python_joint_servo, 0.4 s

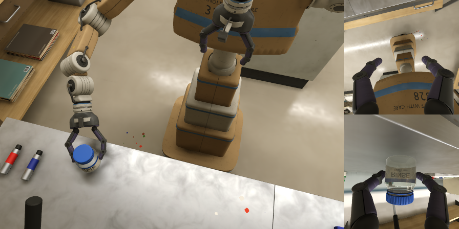R joints 27 47 -27 80 -32 -11 -38, 579 -370 939, 79 31 -53, -37 93 0, 68, tips 0 -44 146, 0 40 147. L joints 152 -14 -114 81 -55 65 -85, 304 -16 1238, 0 0 -100, -15 -99 0, 92, tips 0 55 146, 0 -54 147. Torso joints 577. Camera 793 -35 1731, -48 -12 -87, -25 97 1
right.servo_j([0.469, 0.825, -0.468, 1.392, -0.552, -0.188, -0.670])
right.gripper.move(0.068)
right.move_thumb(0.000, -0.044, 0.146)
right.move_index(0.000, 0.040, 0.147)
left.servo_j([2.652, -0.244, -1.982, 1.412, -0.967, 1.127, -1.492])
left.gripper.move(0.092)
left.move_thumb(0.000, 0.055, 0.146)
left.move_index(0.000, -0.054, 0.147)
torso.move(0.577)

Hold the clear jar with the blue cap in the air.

right.servo_j([0.469, 0.831, -0.462, 1.408, -0.560, -0.195, -0.657])
right.gripper.move(0.049)
right.move_thumb(0.000, -0.006, 0.135)
right.move_index(0.000, -0.012, 0.125)
left.servo_j([2.597, -0.226, -2.052, 1.452, -0.886, 1.060, -1.633])
left.gripper.move(0.085)
left.move_thumb(0.000, 0.051, 0.146)
left.move_index(0.000, -0.050, 0.147)
